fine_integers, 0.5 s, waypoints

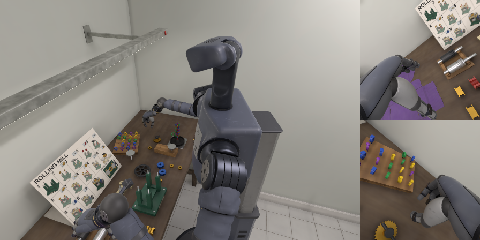R 407 -622 111, 1 1 -100, 96 -27 1, 16, tips 15 25 125, 15 68 125, 6 43 74, -10 40 66, -21 39 60. L 455 239 289, 0 0 -100, -95 30 0, 96, tips 15 12 123, 21 -106 124, 4 -106 125, -13 -107 122, -28 -104 102. Base. Camera 190 622 981, -1 -84 -55, -100 0 1
40738,-62181,11137,-24996,-18998,-206,1563,1529,2511,12482,1519,6822,12504,623,4325,7414,-1028,4027,6642,-2105,3906,6001,45468,23943,28918,-18601,25286,-23,9600,1504,1199,12309,2109,-10565,12424,398,-10619,12530,-1254,-10690,12154,-2814,-10437,10222,0,0,0

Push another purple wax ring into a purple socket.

53372,-61150,8388,-27328,-20617,-403,1599,1526,2447,12482,1500,6798,12497,613,4344,7382,-1043,4053,6646,-2066,3899,5999,45497,23936,28898,-18605,25293,-22,9600,1504,1199,12309,2109,-10565,12424,398,-10619,12530,-1254,-10690,12154,-2814,-10437,10222,-6,-1,0
